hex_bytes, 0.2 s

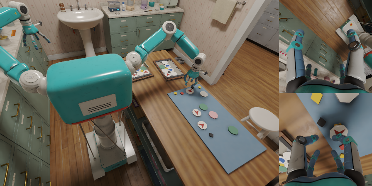R 437 694 772, 0 100 0, -78 0 -63, 51, tips 0 -33 123, 32 0 123, 0 32 123, -31 0 123. L -694 494 892, 0 100 0, 91 0 41, 126, tips 0 73 123, 73 0 123, 0 -73 123, -73 0 123. Base. Camera 768, 4 74 68, 100 -6 0

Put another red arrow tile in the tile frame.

95F88C86C80080080077780080080080C8008008008008007F18008017FC8007FE800800800000800800800800800800800800800800800800800800800
